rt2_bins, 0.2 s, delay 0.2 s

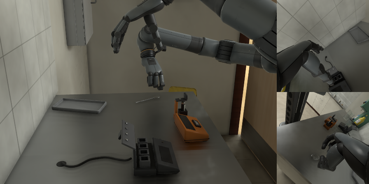R 506 -476 44, 0 0 -100, -21 98 0, 11, tips 17 27 108, 26 65 109, 6 44 75, -13 40 67. L 597 -91 311, 0 0 -100, -100 0 0, 96, tips 17 13 122, 29 -106 123, 6 -107 125, -18 -107 121. Camera 635 720 481, -4 -94 -35, -100 5 -1

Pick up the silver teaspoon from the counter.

0 129 128 127 128 128 129 226 128 128 128 128 128 128 128 128 128 128 128 128 128 127 128 128 128 128 0 128 128 128 128 128 128 128 128 128 128 128 128
